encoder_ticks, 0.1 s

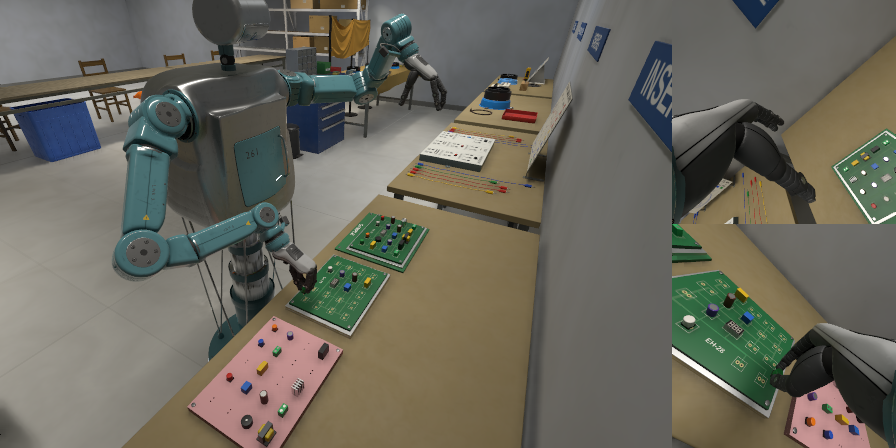R joints 33 45 -75 126 0 -83 81, 361 -159 53, 4 -1 -100, 100 -4 4, 1, tips 15 35 124, 16 58 125, 7 45 63. L joints 78 60 -33 109 70 -105 34, 471 350 449, 0 0 -100, -100 0 0, 96, tips 15 12 123, 21 -106 124, 4 -106 125. Torso joints 387. Base. Camera 754 -714 682, -40 75 -53, 88 48 1
2423,2558,1189,3487,2043,1108,2974,1,15,35,124,16,58,125,7,45,63,2937,2728,1676,3289,2839,855,2433,96,15,12,123,21,-106,124,4,-106,125,387,0,0,2048

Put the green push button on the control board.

2410,2541,1180,3450,2020,1132,2983,0,16,46,120,18,47,121,7,45,62,2937,2729,1677,3289,2840,855,2433,96,15,12,123,21,-106,124,4,-106,125,387,0,0,2048
